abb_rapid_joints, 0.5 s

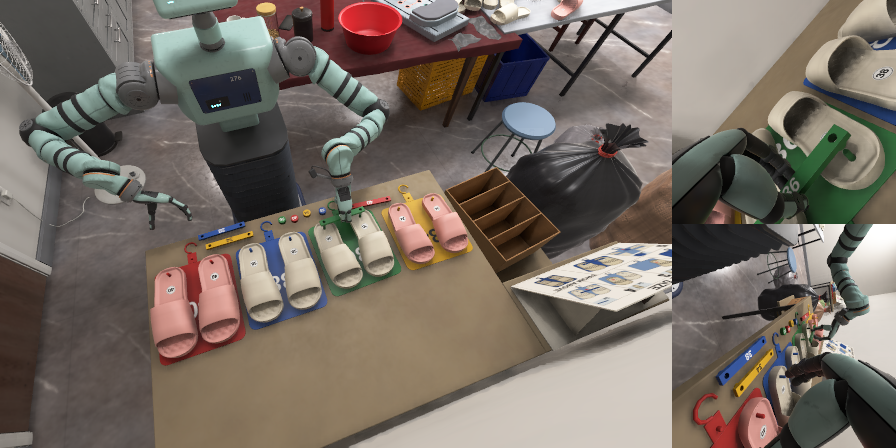R joints 4 78 -1 133 103 -55 -48, 400 -260 926, 54 1 -84, -1 100 0, 81, tips 12 -13 102, 18 92 103, 4 92 104. L joints 37 53 -29 118 64 -98 80, 506 234 866, -1 0 -100, -100 1 1, 13, tips 14 -24 105, 17 -50 105, 4 -49 106. Torso joints 221. Base. Camera 993 46 1715, -48 16 -86, 32 95 0
T_ROB_R: MoveAbsJ [4.5,78.0,-1.2,133.1,103.3,-55.3,-47.8], vmax, fine, tool0;
T_ROB_R: g_MoveTo 80.6;
T_ROB_R: Set_thumb [12.3,-13.4,102.2];
T_ROB_R: Set_index [18.3,92.1,102.7];
T_ROB_R: Set_middle [3.7,92.0,104.3];
T_ROB_L: MoveAbsJ [36.5,53.3,-29.3,118.0,64.3,-97.7,80.0], vmax, fine, tool0;
T_ROB_L: g_MoveTo 12.9;
T_ROB_L: Set_thumb [13.7,-23.9,105.0];
T_ROB_L: Set_index [17.2,-49.8,105.0];
T_ROB_L: Set_middle [3.8,-49.0,105.6];
Set_torso [221.3];
Set_base [0.0,0.0,0.0];

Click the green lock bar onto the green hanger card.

T_ROB_R: MoveAbsJ [4.5,77.9,-1.3,133.1,103.4,-55.3,-47.9], vmax, fine, tool0;
T_ROB_R: Set_thumb [12.4,-13.3,102.3];
T_ROB_R: Set_index [18.3,91.3,103.2];
T_ROB_R: Set_middle [3.8,92.3,104.3];
T_ROB_L: MoveAbsJ [35.3,53.0,-29.3,117.6,62.2,-95.8,79.0], vmax, fine, tool0;
T_ROB_L: g_MoveTo 0.0;
T_ROB_L: Set_thumb [14.2,-38.8,101.0];
T_ROB_L: Set_index [17.6,-41.9,102.8];
T_ROB_L: Set_middle [4.0,-42.4,102.9];
Set_base [0.0,-0.1,0.0];
